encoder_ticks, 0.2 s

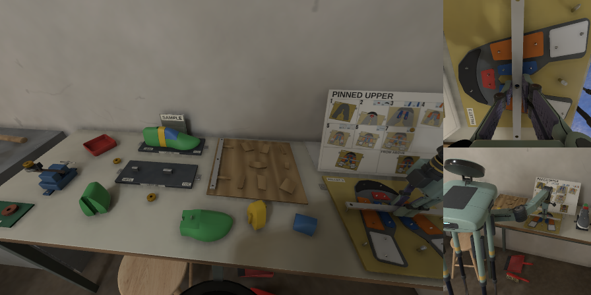R joints 104 105 -87 79 -76 95 74, 487 -524 55, 0 0 -100, -99 14 0, 18. Torso joints 569. Base. Camera 241 -4 489, 77 -3 -63, -4 -100 0
3235,3238,1054,2947,1183,3130,2885,18,569,0,0,2048

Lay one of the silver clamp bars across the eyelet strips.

3236,3233,1050,2951,1180,3124,2886,0,569,0,0,2048
